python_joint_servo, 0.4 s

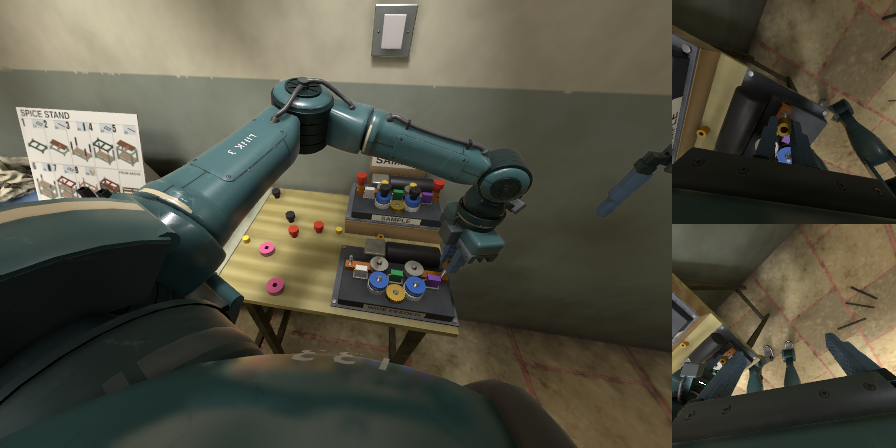R joints 105 31 -88 71 -81 104 -138, 546 -194 263, 0 0 -100, 0 -100 0, 110. L joints 98 15 -104 89 99 -78 22, 464 18 97, 0 0 -100, -76 -65 0, 18. Torso joints 348. Base. Camera 96 48 480, 59 42 -69, 58 -81 0
right.servo_j([1.837, 0.544, -1.528, 1.247, -1.411, 1.811, -2.415])
right.gripper.move(0.110)
left.servo_j([1.719, 0.262, -1.820, 1.545, 1.722, -1.366, 0.392])
left.gripper.move(0.018)
torso.move(0.348)
base.move(0.000, 0.000, 0.000)

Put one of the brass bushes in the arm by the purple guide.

left.servo_j([1.692, 0.259, -1.832, 1.541, 1.698, -1.346, 0.395])
left.gripper.move(0.015)
